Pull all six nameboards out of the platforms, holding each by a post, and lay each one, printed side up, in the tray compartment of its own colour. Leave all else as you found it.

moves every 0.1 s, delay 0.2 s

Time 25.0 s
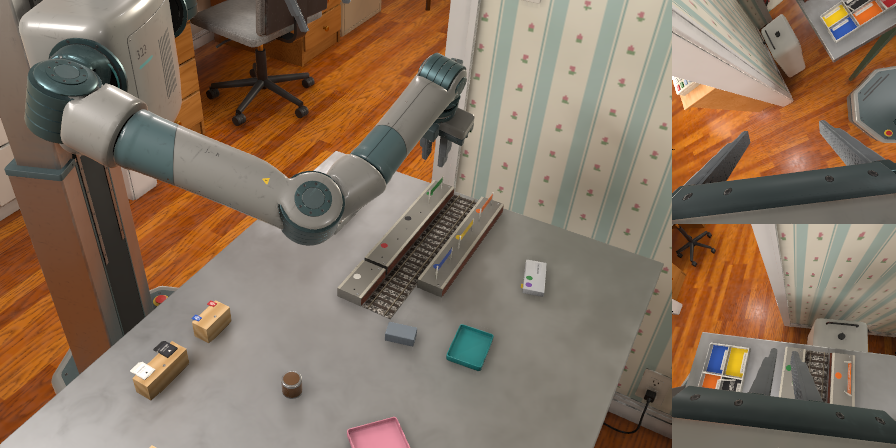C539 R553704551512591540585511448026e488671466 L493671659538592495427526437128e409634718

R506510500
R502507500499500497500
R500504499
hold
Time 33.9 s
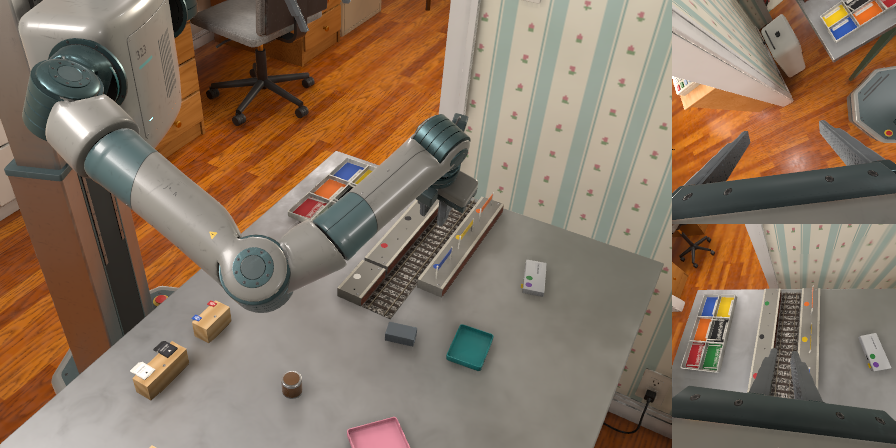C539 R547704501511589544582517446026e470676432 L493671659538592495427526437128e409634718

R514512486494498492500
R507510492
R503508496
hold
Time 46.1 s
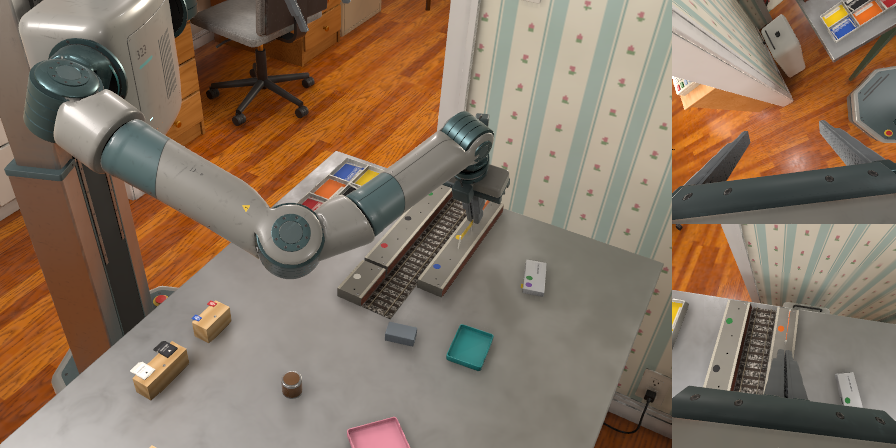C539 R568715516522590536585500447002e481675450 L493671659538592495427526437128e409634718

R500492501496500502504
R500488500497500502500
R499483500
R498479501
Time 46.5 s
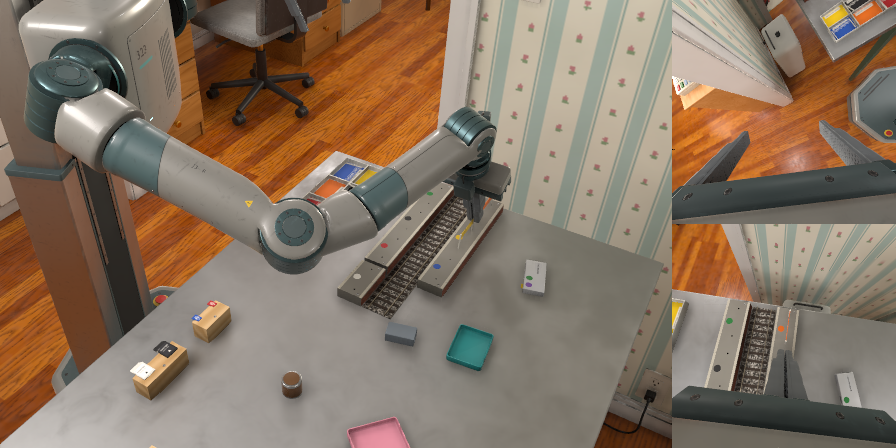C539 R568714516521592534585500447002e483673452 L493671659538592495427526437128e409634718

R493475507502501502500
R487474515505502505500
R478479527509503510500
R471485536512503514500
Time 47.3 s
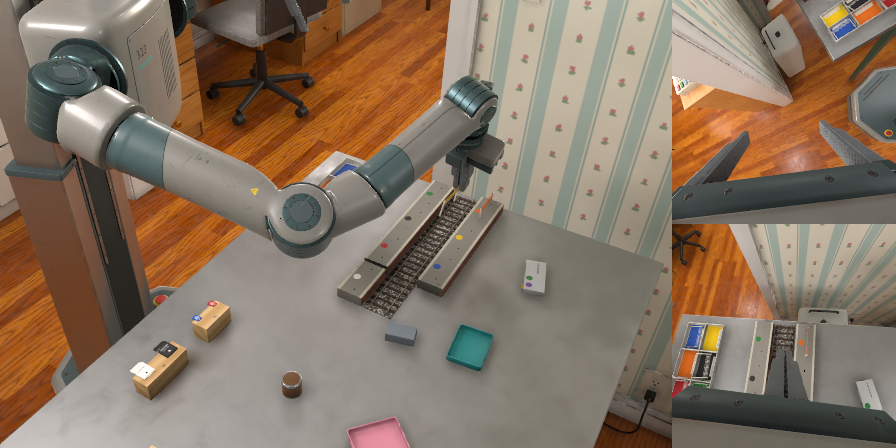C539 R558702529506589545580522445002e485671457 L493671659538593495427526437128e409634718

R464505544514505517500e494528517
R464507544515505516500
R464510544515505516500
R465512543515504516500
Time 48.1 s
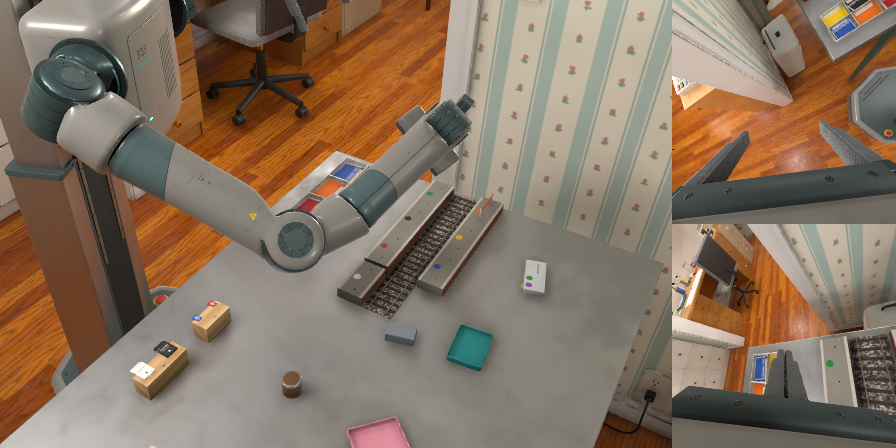C539 R536707557483570570559564450002e480689466 L493671659538593495427526437128e409634718

R487514514505501505500
R492512508503501503500
R495507504
R497505501
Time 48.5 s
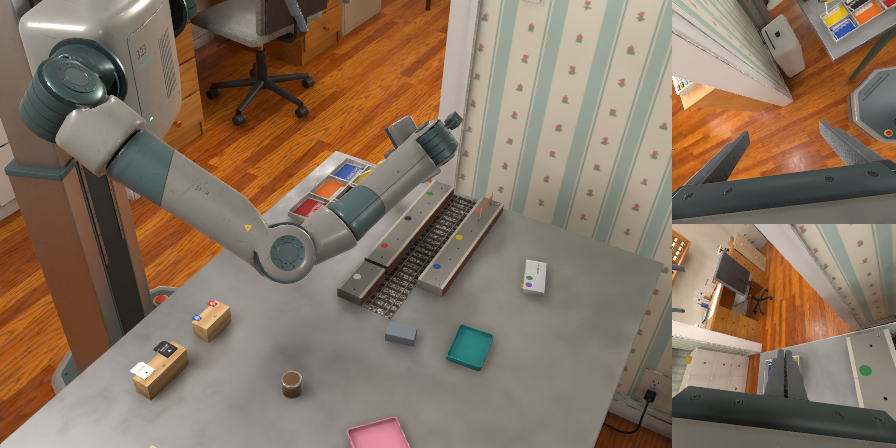C539 R528714566478560577550575456002e475699470 L493671659538592495427526437128e409634718

hold
hold
hold
R499504500
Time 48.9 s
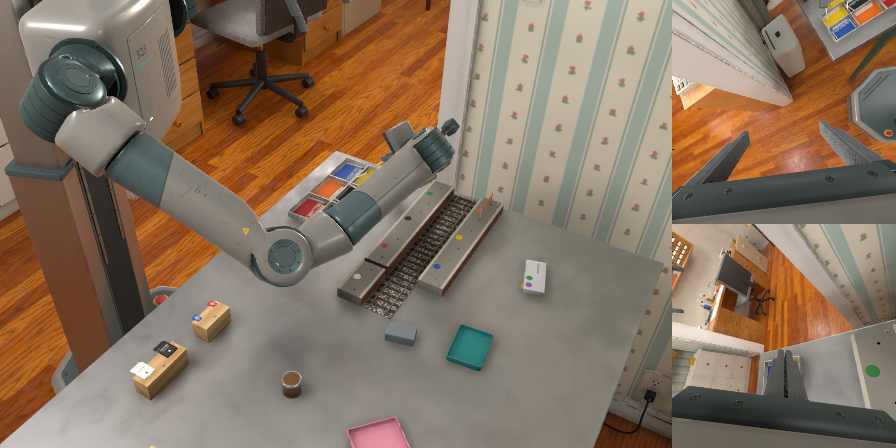C539 R528715567478559577549576456002e474700470 L493671659538592495427526437128e409634718

R498509501
R498511501
R498509500
R499506499
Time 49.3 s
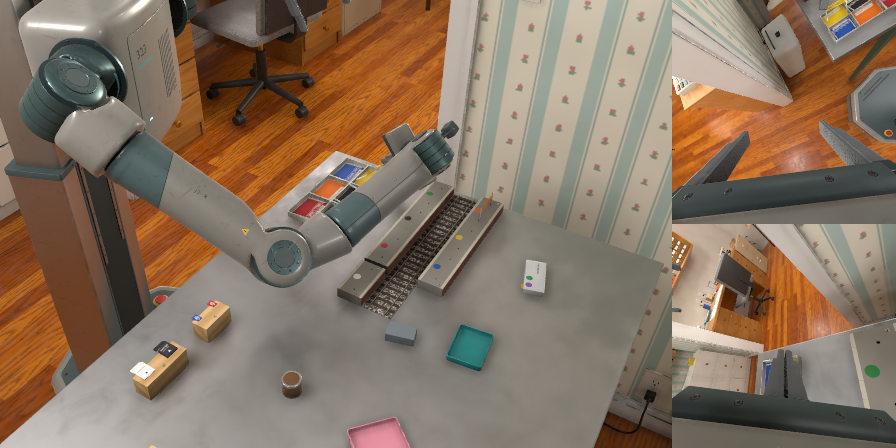C539 R527718567478559577549575456002e474700470 L493671659538592495427526437128e409634718

R499504499
hold
R499500500500500500510
R499499500500500500508
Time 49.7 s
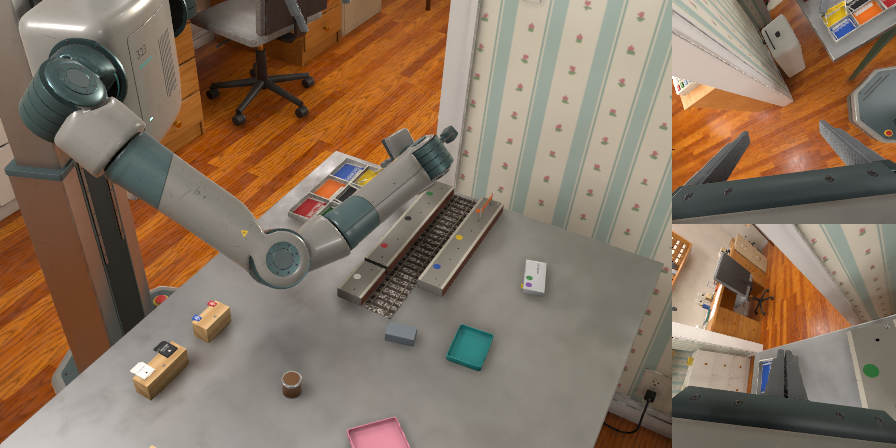C539 R527720567478559577549575456002e473701470 L493671659538592495427526437128e409634718

hold
hold
hold
R501497498
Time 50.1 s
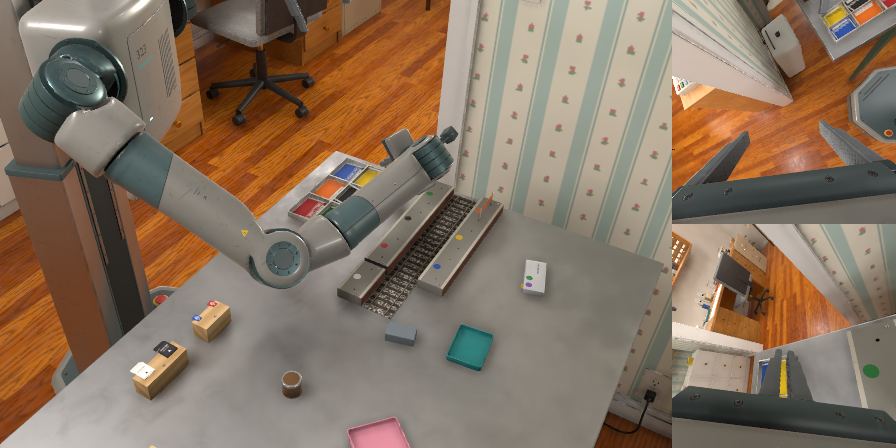C539 R527720568478559577549575456010e473701470 L493671659538592495427526437128e409634718

R503495496
R506490494
R509485492
R516479489498499497500
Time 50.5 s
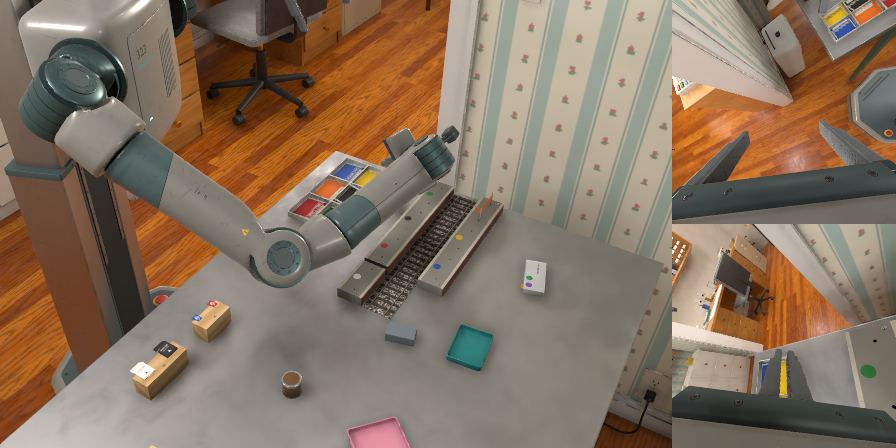C539 R529719567478559577549576456010e474700470 L493671659538592495427526437128e409634718

R524475484495499493516
R533474479492498489500
R540476475489497485500
R543480473487496483500e523459504
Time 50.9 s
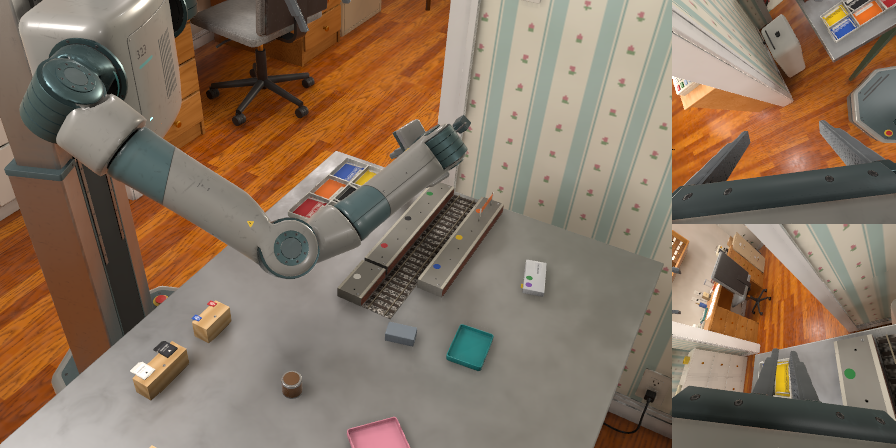C539 R536712562481564574554570454026e479692469 L493671659538592495427526437128e409634718

R544483473487496482500
R544486473487496482500
R543489473486496482500
R543491473486496482500
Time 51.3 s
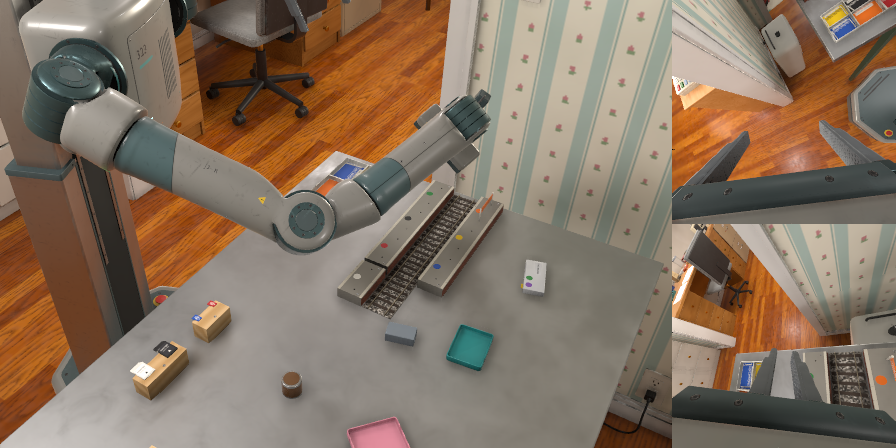C539 R550706555490575565567554449026e485682470 L493671659538592495427526437128e409634718

R542493473486496482500
R542496474487497482500
R541498475487497482500
R537503477488497483500
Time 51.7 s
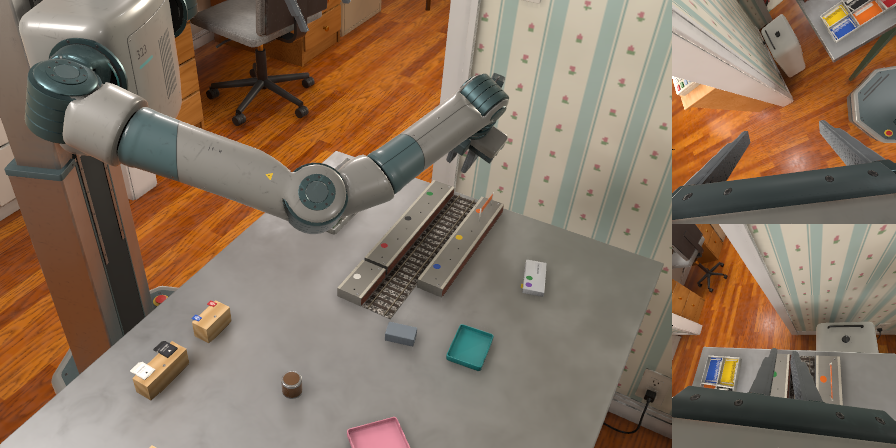C539 R565704546504585552579530446026e490670471 L493671659538592495427526437128e409634718

R532506480489497485500
R524510484492498488500
R516511489494499492500
R508511493497499495500
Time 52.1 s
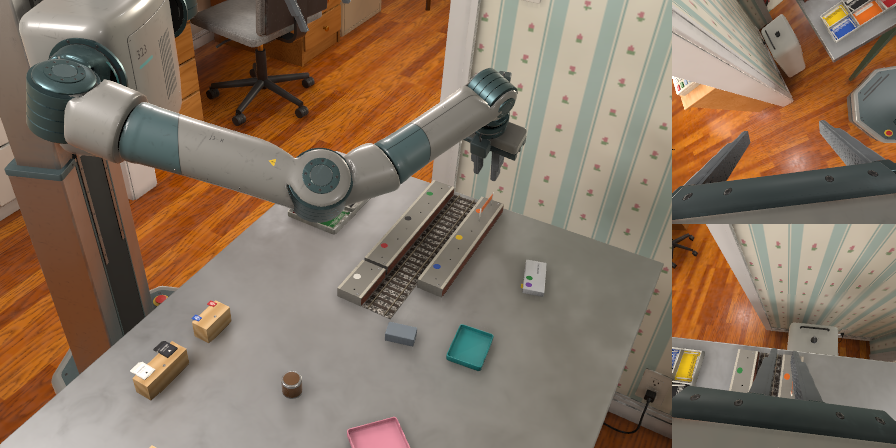C539 R578705539518589541584507447026e492664472 L493671659538592495427526437128e409634718

R503508496
hold
R499501499
hold
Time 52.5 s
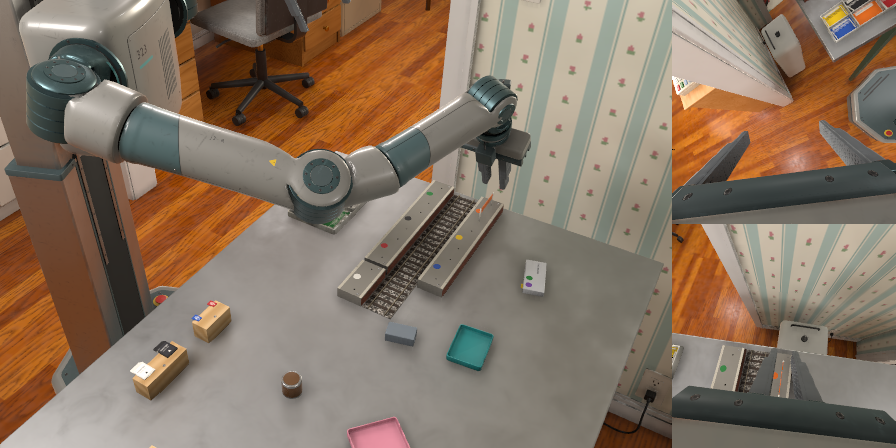C539 R581709537523590538585500447026e491665472 L493671659538592495427526437128e409634718

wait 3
R499499499
hold
hold
R499506499
R499512499
R499515499
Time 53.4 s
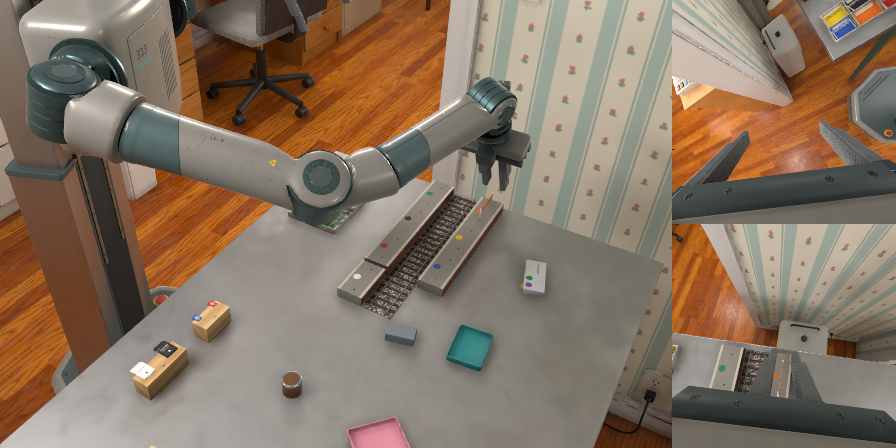C539 R581709537523590538585500447026e491665472 L493671659538592495427526437128e409634718

R499512499
R499508499
hold
R499501499
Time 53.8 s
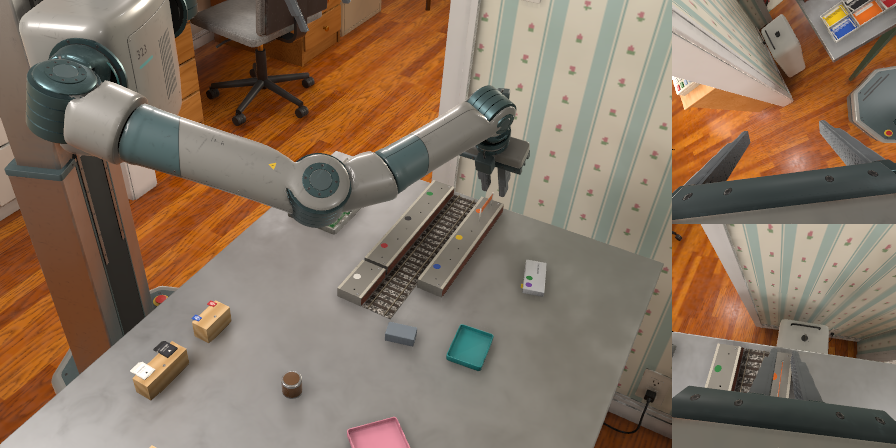C539 R581714537523590538585500447026e491667472 L493671659538592495427526437128e409634718

hold
R499499500500500500493
hold
R498499500500500500493
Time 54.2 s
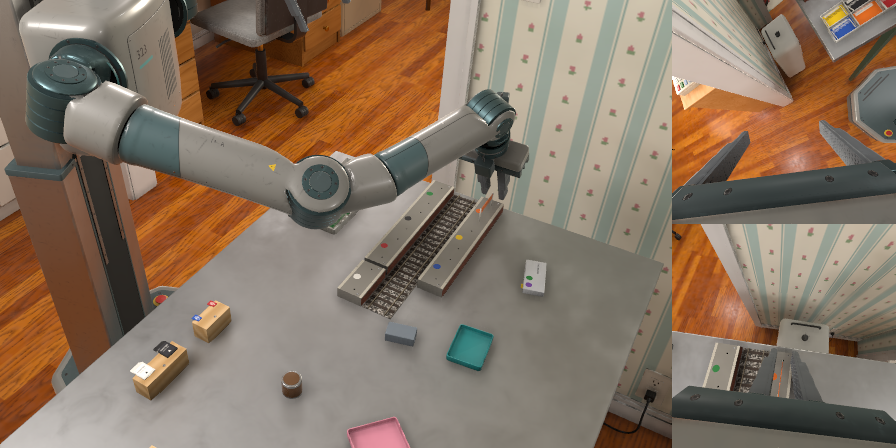C539 R581715537523590538585500447026e491668472 L493671659538592495427526437128e409634718

R498499499
R498499499500500499496
hold
R499498499500500500497
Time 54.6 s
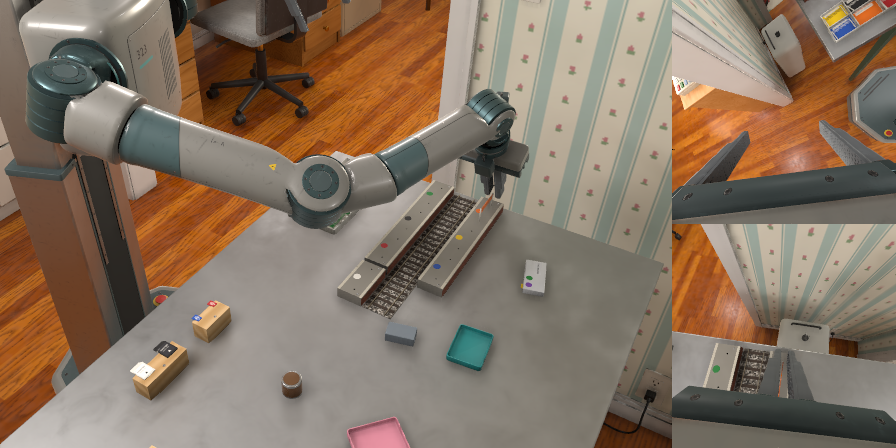C539 R581715537523590538585500447005e491668472 L493671659538592495427526437128e409634718

hold
hold
hold
R499498500499500500500
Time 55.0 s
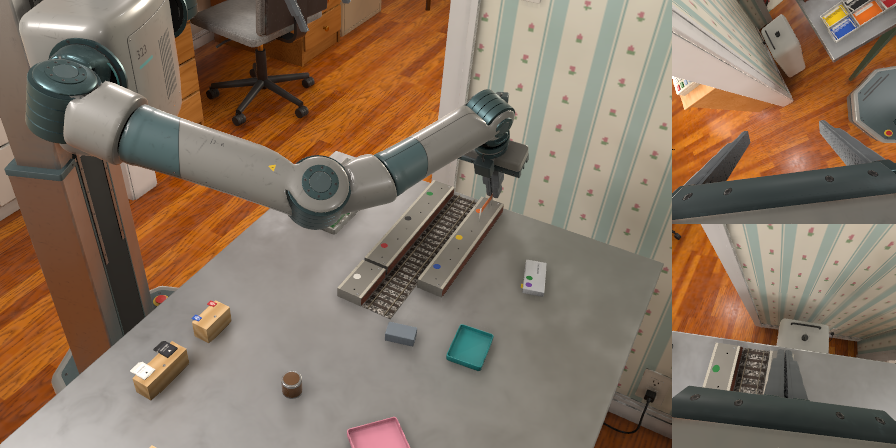C539 R581715537523590538585500447002e491668472 L493671659538592495427526437128e409634718

R499497500497500501504
R500494501496500502500
R500491501
R499486500498501501500
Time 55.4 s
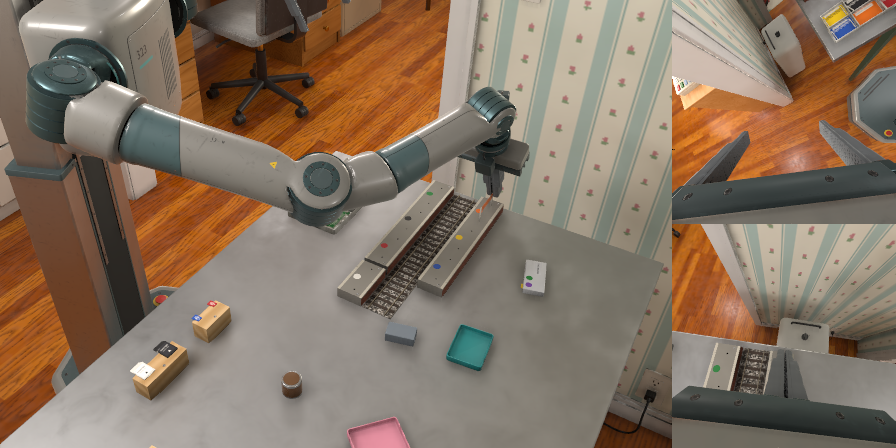C539 R581714537522591535585500448002e492666474 L493671659538592495427526437128e409634718

R499481499
R493477500501501502500
R483475504503501504500e500496497
R467476509507502508500
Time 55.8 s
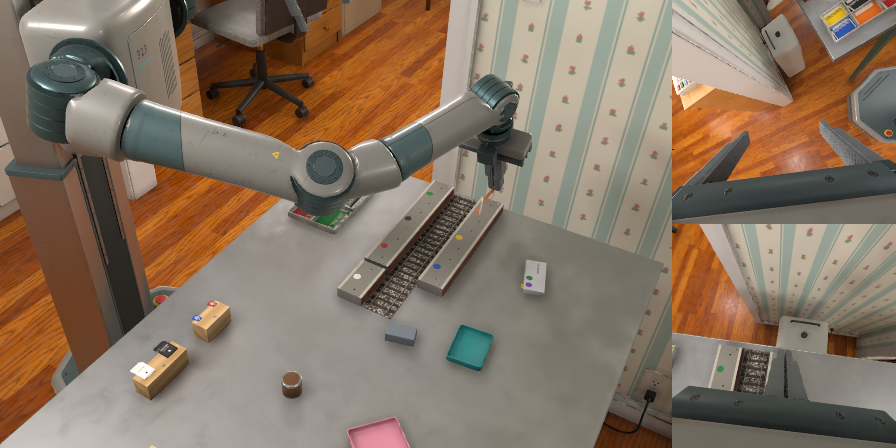C539 R582710537521592534585500447002e493663475 L493671659538593495427526437128e409634718

R450481514510503512500
R438488516513504515500
R431494518515504517500
R429498518515504518500
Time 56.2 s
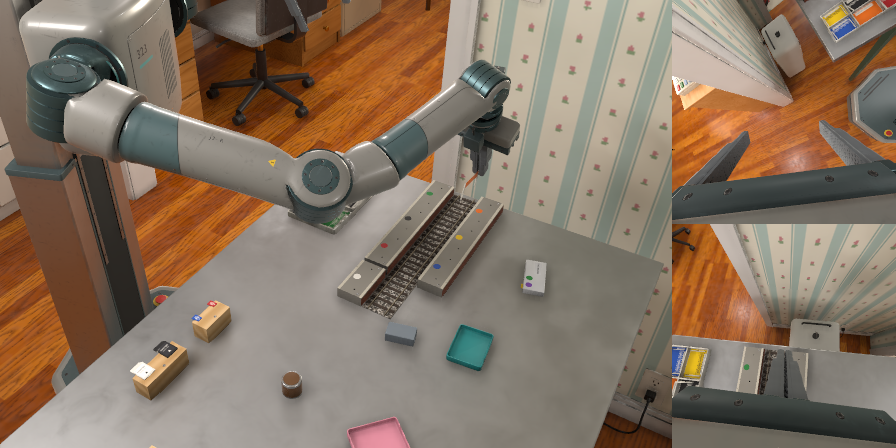C539 R570703541514590540582512445002e491664471 L493671659538592495427526437128e409634718

R429502519515504518500e479542483
R430505520515504518500
R430507520516504518500
R431509519515504518500
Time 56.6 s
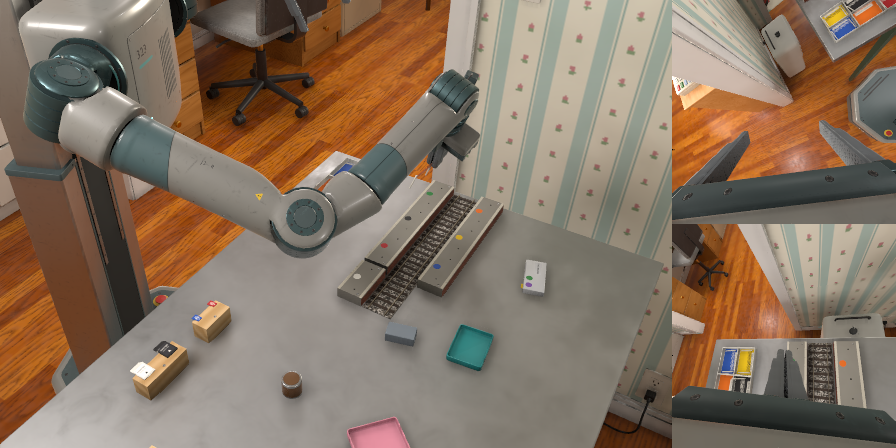C539 R547703547500584554575536444002e485676462 L493671659538593495427526437128e409634718

R431512518515504517500
R435514517514504516500
R441515516513503515500
R451516513511502512500e468539498
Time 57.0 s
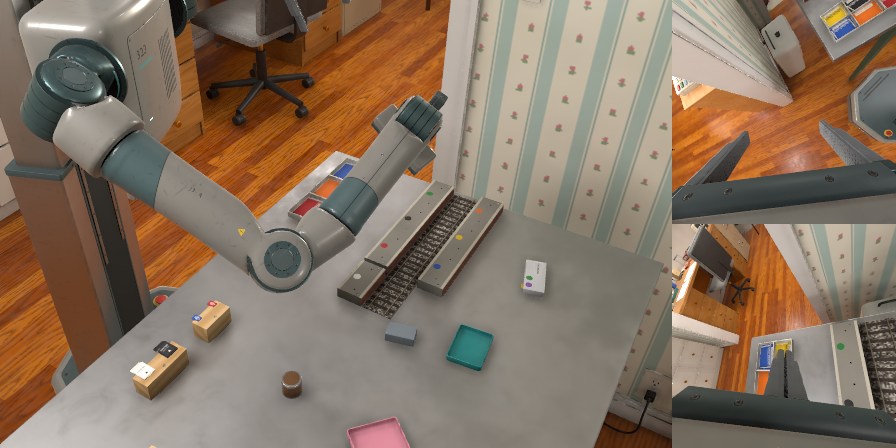C539 R524706553488572568562559448002e476691457 L493671659538592495427526437128e409634718

R462516510509502510500
R473515507506501507500
R482513505504501505500
R498498500500500500500
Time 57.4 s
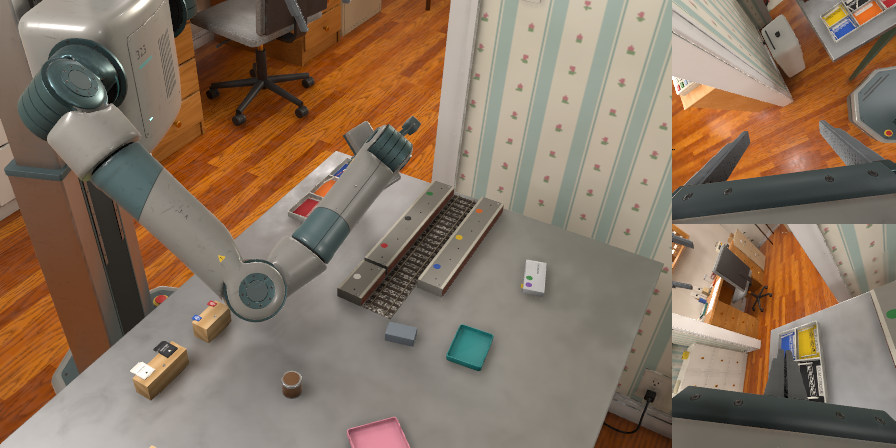C539 R510711557481562576552572454002e464705454 L493671659538592495427526437128e409634718

hold
hold
hold
R499500499
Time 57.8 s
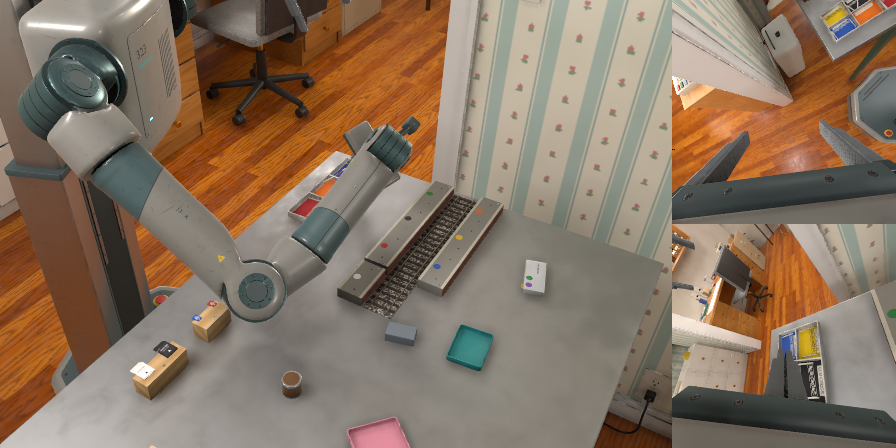C539 R509711557481562576552572454002e464705454 L493671659538592495427526437128e409634718

Re502496497
Re505486487
Re508475477
R500498499e510468473
Re511465473
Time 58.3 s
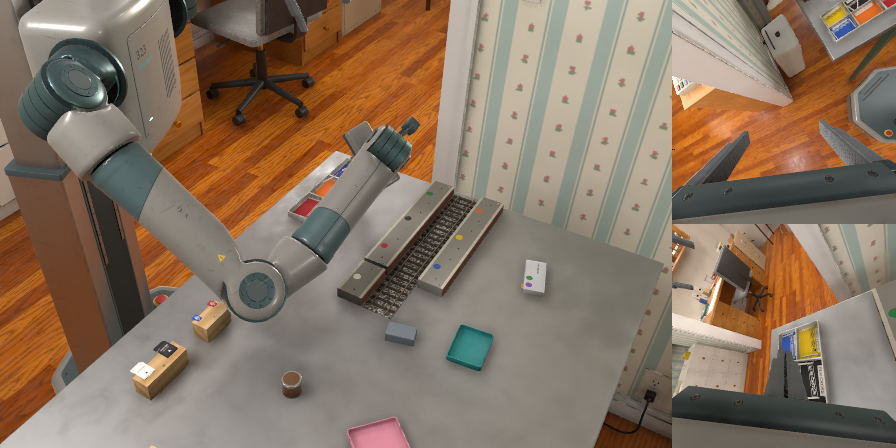C539 R509711557481562576552572454002e465702451 L493671659538592495427526437128e409634718

Re511464475
Re510463477
Re510462480
Re510461482
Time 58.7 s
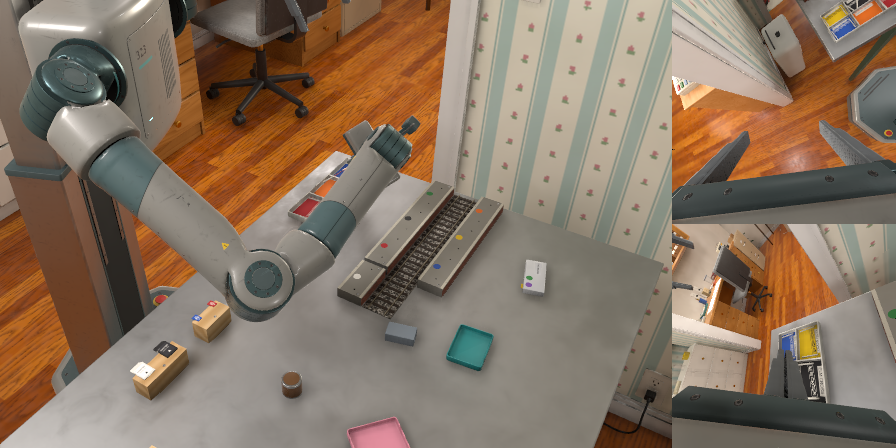C539 R509711557481562576552572454002e468693444 L493671659538593495427526437128e409634718

Re508468486
hold
hold
hold
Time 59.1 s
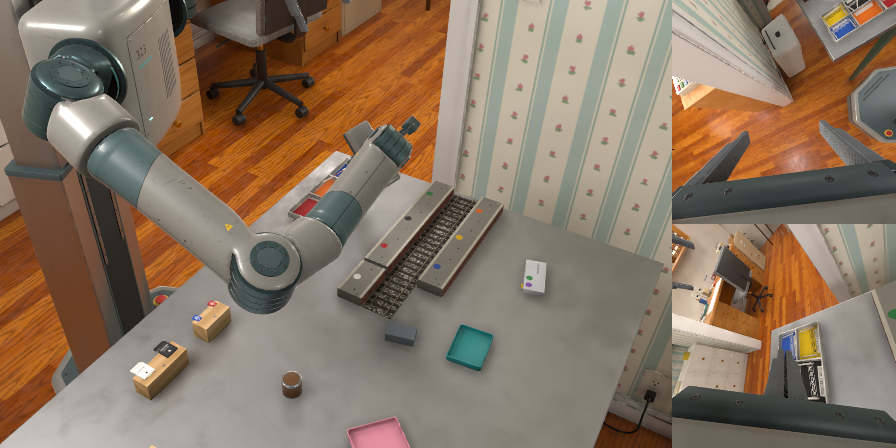C539 R509711557482562576552572454002e472678437 L493671659538592495427526437128e409634718

hold
R495503500500501499500
R491507501
R488512501499502499500
R488514501499502499500
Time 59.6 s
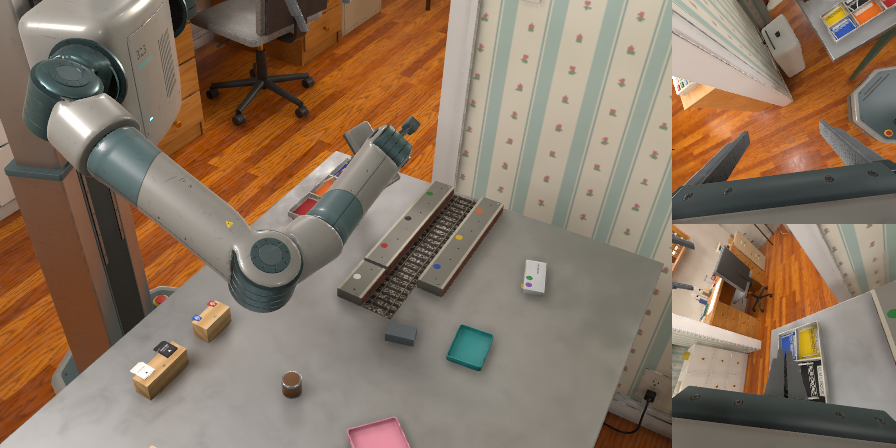C539 R509711557482562576552572454002e472678437 L493671659538592495427526437128e409634718

R490514501
R494513500
R496511500
R498508499
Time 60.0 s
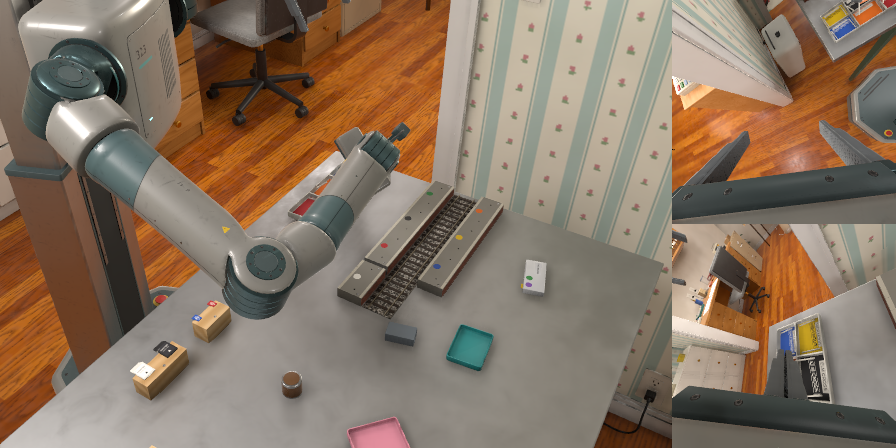C539 R505716557484563576552571452002e470681435 L493671659538592495427526437128e409634718

R499505499
R499503499
R499501499500501500500
R499500500500501500510
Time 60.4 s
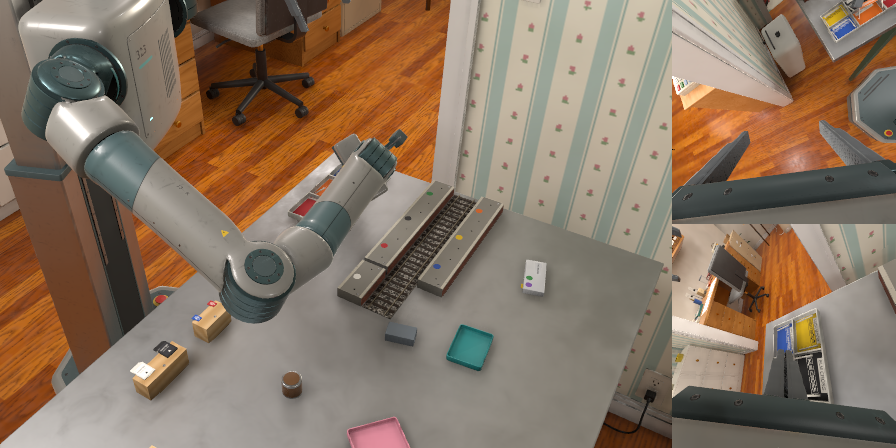C539 R505719557484563576552571452002e469682435 L493671659538592495427526437128e409634718

R499499500500500500508
hold
R499499499
hold
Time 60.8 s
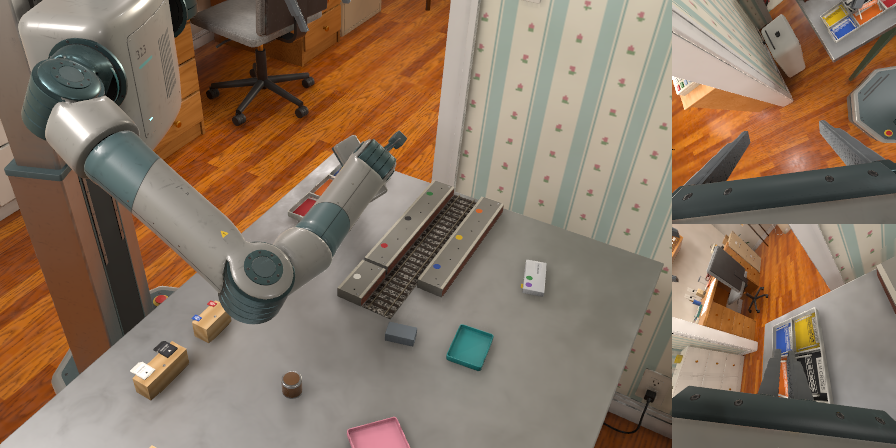C539 R505719558484563576551571452010e469683435 L493671659538592495427526437128e409634718

R501498498
R504496496
R507490495
R508485494500501500500
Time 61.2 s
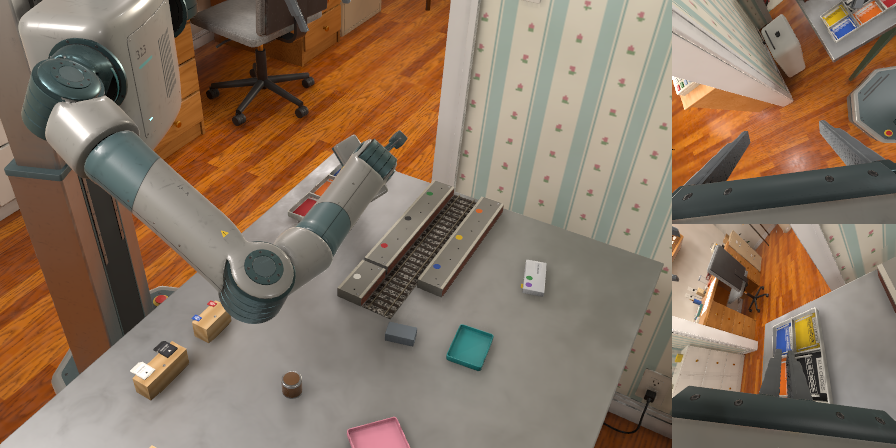C539 R505719557484563576552571452010e469683435 L493671659538592495427526437128e409634718

R507483494497504501500
R505485495493508502510
R503490496489512504500
R502493498487515505500
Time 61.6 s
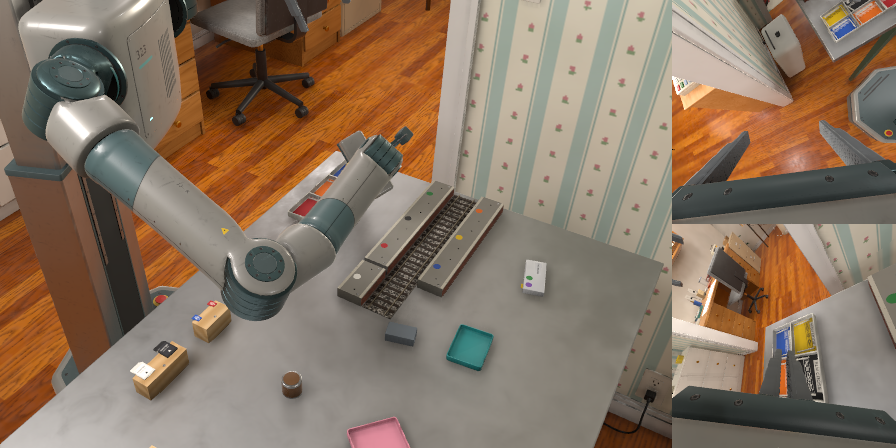C539 R508715556486564575550570449010e471678435 L493671659538592495427526437128e409634718

R500496499486517505500
R499498499485518505500
R498500499485518505500
R498500499485517506500
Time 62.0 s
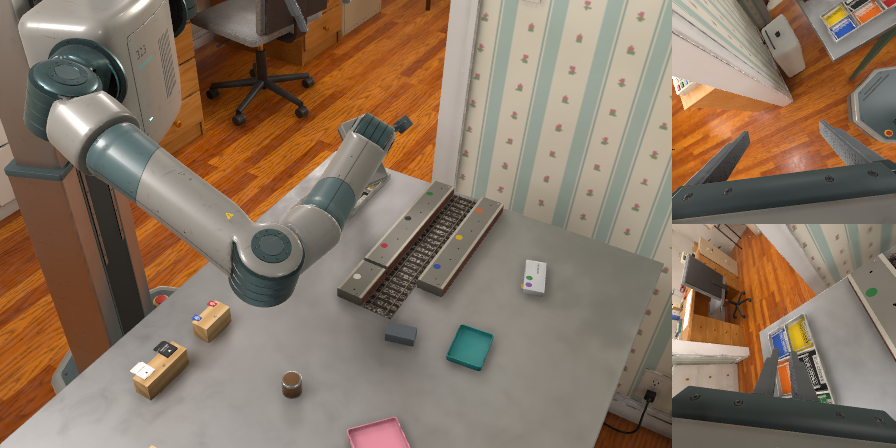C539 R509713555493573568538565434020e474672435 L493671659538592495427526437128e409634718

R498501500485517506500e519474518
R498501499485517506500
R497501500485518505500
R497502499484518505500
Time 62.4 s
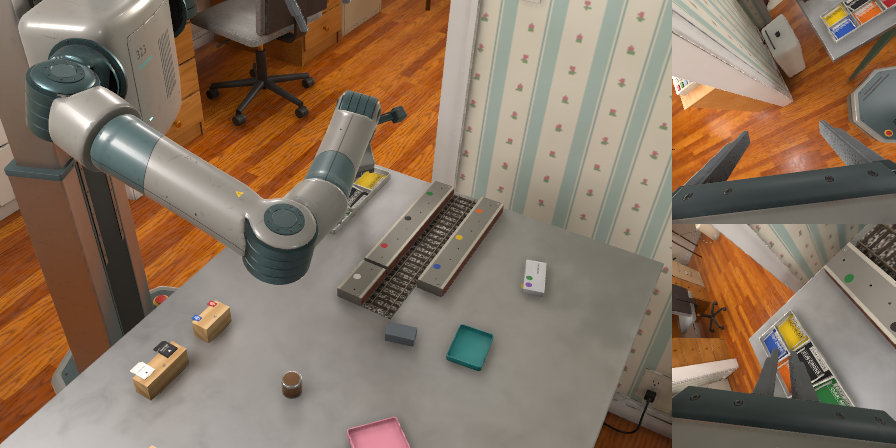C539 R509714555501585552516551416020e481661441 L493671659538592495427526437128e409634718

R497502499484517505500
R497503500485517505500
R497504500485517506500
R497504500485518506500
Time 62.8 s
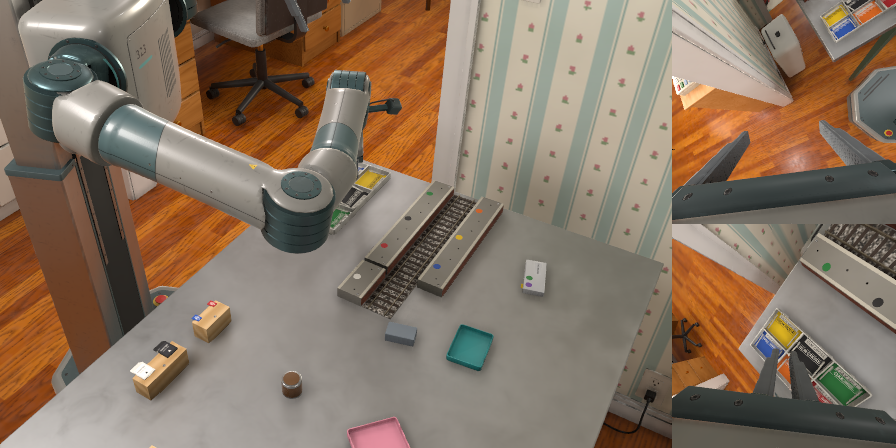C539 R508714555505594535495535407020e487654450 L493671659538593495427526437128e409634718

R496505499485518506500
R496505499485517505500
R496506500486515504500
R496506500488513504500
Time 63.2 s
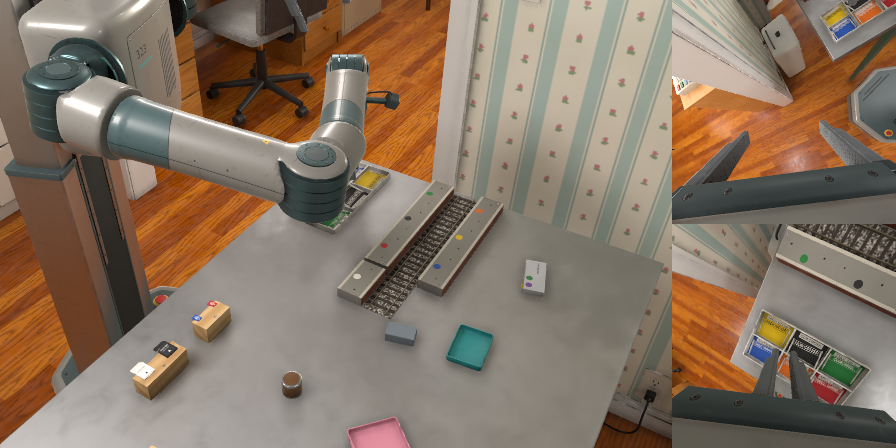C539 R508716555504598519475520405020e491651458 L493671659538593495427526437128e409634718

R497506500490510503500
R497506500493508502500
R498505499496505501500
R498504499
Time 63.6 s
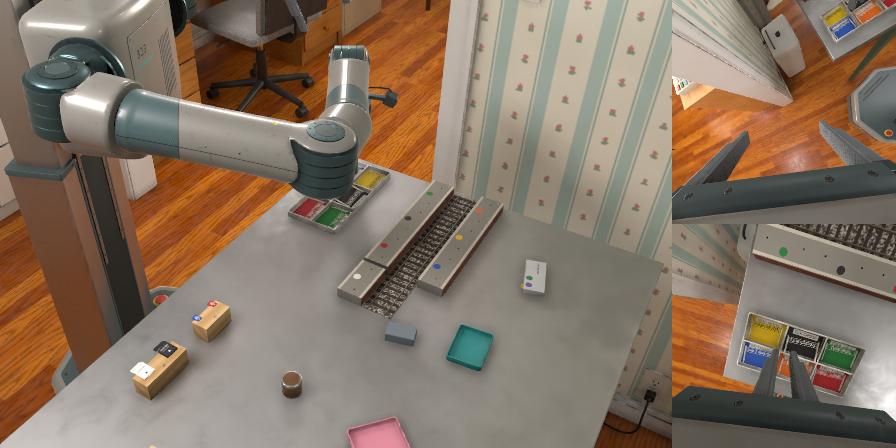C539 R506719555501600503459503409020e494648470 L493671659538593495427526437128e409634718

hold
hold
R499500499500500500500
hold
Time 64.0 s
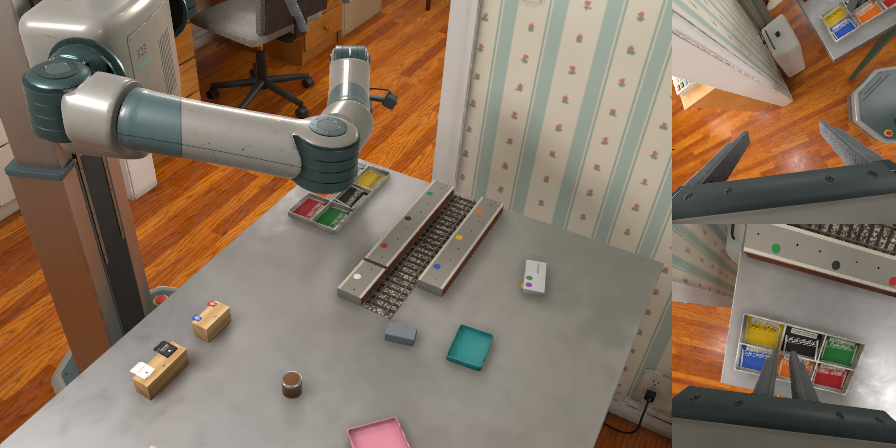C539 R506720555500600500456500410020e494649471 L493671659538592495427526437128e409634718

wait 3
R499501500
R499503500
R499505500
R499505499
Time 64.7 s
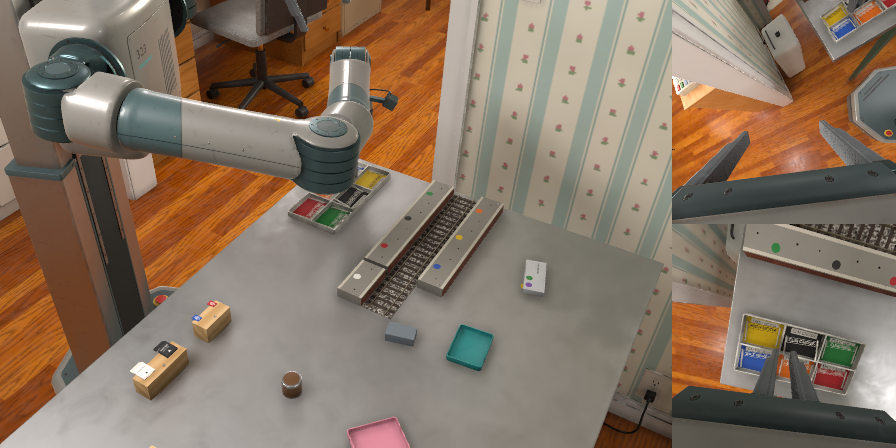C539 R506721555500600500456500410020e494649471 L493671659538592495427526437128e409634718

R499504499
R499503499
hold
R499501500
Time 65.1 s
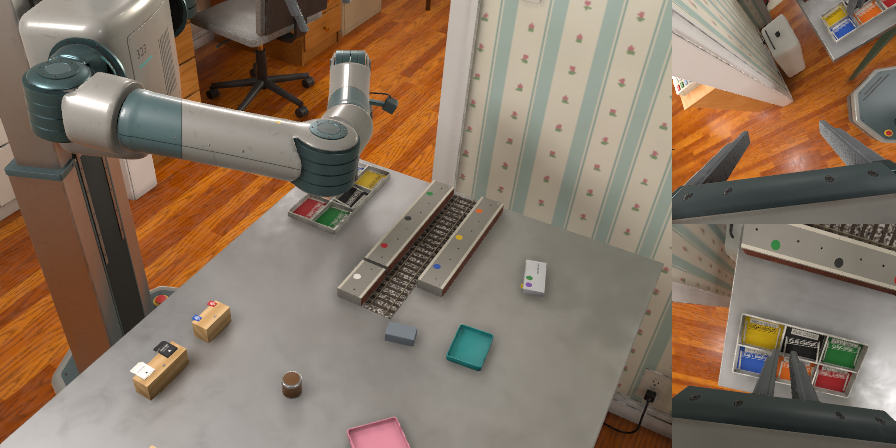C539 R506723555500600500456500410020e494650471 L493671659538592495427526437128e409634718

R499501500
hold
R499501499
hold
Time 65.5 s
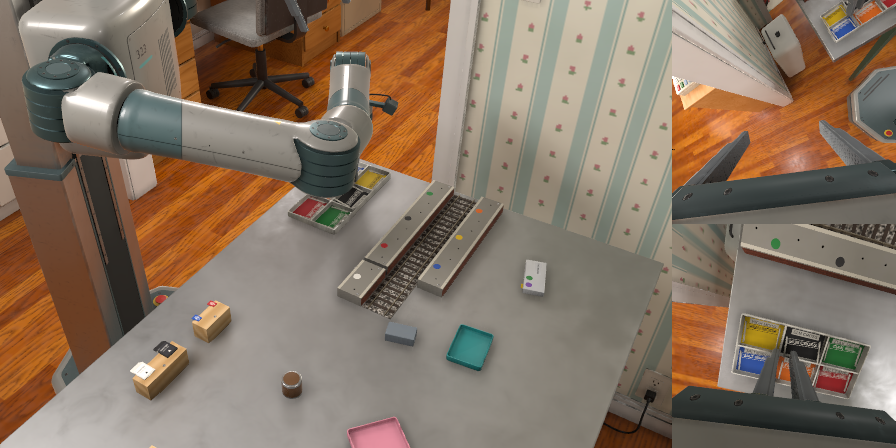C539 R506723556500600500456500410020e494651471 L493671659538592495427526437128e409634718

R499501499
hold
hold
R499501499
hold
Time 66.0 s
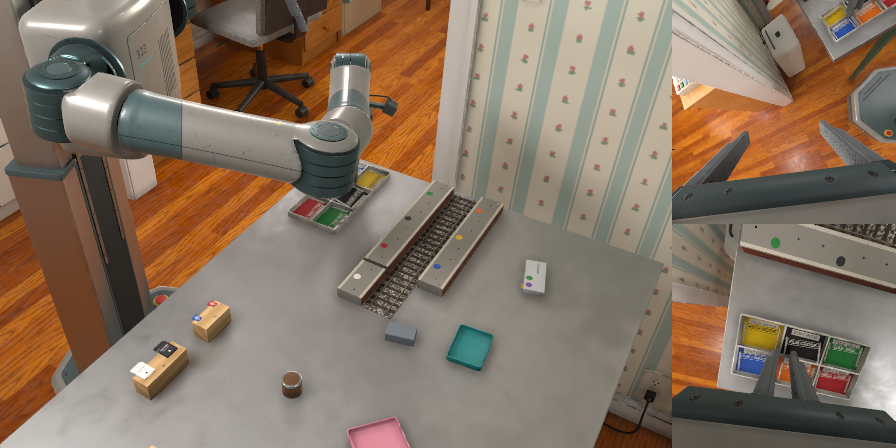C539 R506724555500600500456500410020e494651471 L493671659538592495427526437128e409634718

R499499499
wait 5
R499499500500500500493
hold
R499499500500500500496
hold
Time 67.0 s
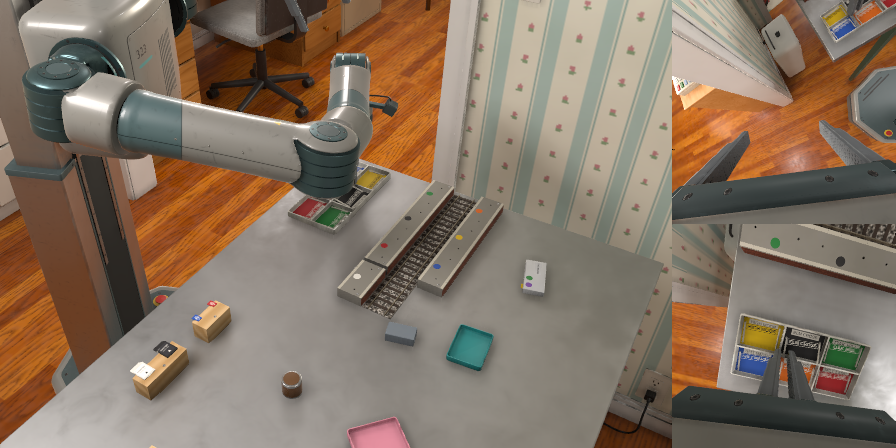C539 R506724556500600500456500410013e494651471 L493671659538592495427526437128e409634718

R499499499500500500497
hold
R499499499500500500497
hold
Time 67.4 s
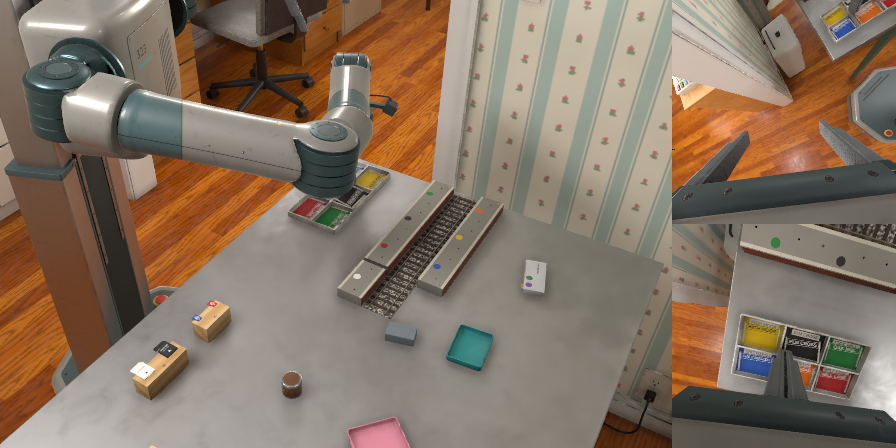C539 R506724556500600500456500410002e494651471 L493671659538592495427526437128e409634718

R499498499500501500500
R500498499500502500504
R502498498500504500500
R504498497500505500500
